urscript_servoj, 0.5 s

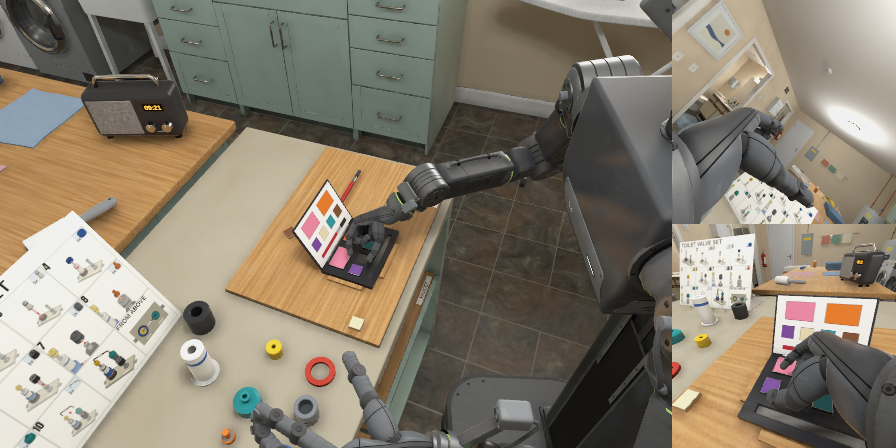R joints -8 33 -16 121 20 -47 68, 461 -161 60, 25 63 -73, 93 -37 0, 19, tips 12 18 104, 13 61 106, 5 36 62, -8 34 56, -18 32 50. L joints 3 31 29 138 49 -42 80, 470 307 451, 69 -72 10, -67 -68 -29, 81, tips 13 10 103, 18 -89 104, 3 -89 105, -11 -90 102, -24 -88 86. Torso joints 806. Base. Camera 403 485 862, 11 -67 -73, -99 -8 -7
servoj([-0.1439, 0.5821, -0.2714, 2.1106, 0.3496, -0.8204, 1.1949]) # right
rq_move(196) # right
set_thumb([0.012, 0.018, 0.104]) # right
set_index([0.013, 0.061, 0.106]) # right
set_middle([0.005, 0.036, 0.062]) # right
set_ring([-0.008, 0.034, 0.056]) # right
set_little([-0.018, 0.032, 0.050]) # right
servoj([0.0545, 0.5432, 0.5061, 2.4060, 0.8528, -0.7280, 1.4021]) # left
rq_move(0) # left
set_thumb([0.013, 0.010, 0.103]) # left
set_index([0.018, -0.089, 0.104]) # left
set_middle([0.003, -0.089, 0.105]) # left
set_ring([-0.011, -0.090, 0.102]) # left
set_little([-0.024, -0.088, 0.086]) # left
set_torso([0.806])
set_base([0.000, 0.000, 0.0000])

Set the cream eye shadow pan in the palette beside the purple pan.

servoj([-0.1174, 0.5246, -0.3128, 2.1351, 0.2930, -0.8788, 1.2005]) # right
rq_move(174) # right
set_thumb([0.013, 0.013, 0.104]) # right
set_index([0.013, 0.065, 0.106]) # right
set_ring([-0.008, 0.034, 0.055]) # right
set_little([-0.018, 0.032, 0.049]) # right
servoj([0.0542, 0.5436, 0.5066, 2.4053, 0.8538, -0.7275, 1.4017]) # left
